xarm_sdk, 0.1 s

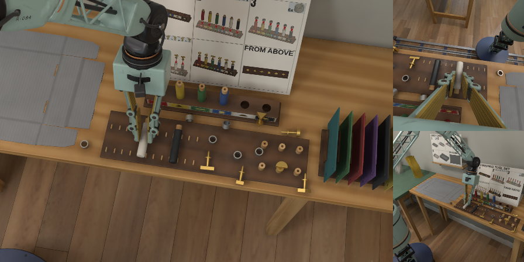R 605 -388 52, -41 -7 -91, -16 99 -1, 20. Base. Camera 216 -661 1278, 33 11 -94, 31 -95 0
arm.set_servo_cartesian([605.1, -388.1, 51.5, -179.5, -24.8, -171.2])
arm.set_gripper_position(99)
base.move(0.0, 0.0, 0.0)

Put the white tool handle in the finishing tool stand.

arm.set_servo_cartesian([609.8, -396.1, 87.5, -173.3, -19.2, -171.5])
arm.set_gripper_position(0)
base.move(0.1, 0.1, 0.0)
